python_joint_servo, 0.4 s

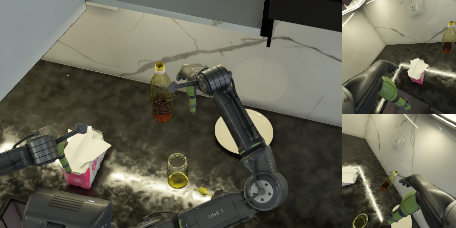R joints 34 126 -7 98 121 -68 14, 354 -478 359, 15 7 -99, 97 -18 14, 96, tips 15 -12 123, 21 106 124, 4 106 125, -13 107 122, -28 104 102. L joints 139 10 -85 101 100 -87 100, 348 -89 329, 5 -18 -98, -100 -3 -4, 96, tips 15 12 123, 21 -106 124, 4 -106 125, -13 -107 122, -28 -104 102. Torso joints 349. Camera -603 17 1567, 58 -27 -77, -45 -89 -3
right.servo_j([0.589, 2.194, -0.130, 1.706, 2.115, -1.190, 0.248])
right.gripper.move(0.096)
right.move_thumb(0.015, -0.012, 0.123)
right.move_index(0.021, 0.106, 0.124)
right.move_middle(0.004, 0.106, 0.125)
right.move_ring(-0.013, 0.107, 0.122)
right.move_little(-0.028, 0.104, 0.102)
left.servo_j([2.425, 0.172, -1.480, 1.768, 1.737, -1.522, 1.744])
left.gripper.move(0.096)
left.move_thumb(0.015, 0.012, 0.123)
left.move_index(0.021, -0.106, 0.124)
left.move_middle(0.004, -0.106, 0.125)
left.move_ring(-0.013, -0.107, 0.122)
left.move_little(-0.028, -0.104, 0.102)
torso.move(0.349)

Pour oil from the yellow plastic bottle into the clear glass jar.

right.servo_j([0.761, 2.192, -0.452, 1.966, 1.924, -0.817, 0.621])
left.servo_j([2.358, 0.096, -1.532, 1.951, 1.507, -1.291, 2.135])
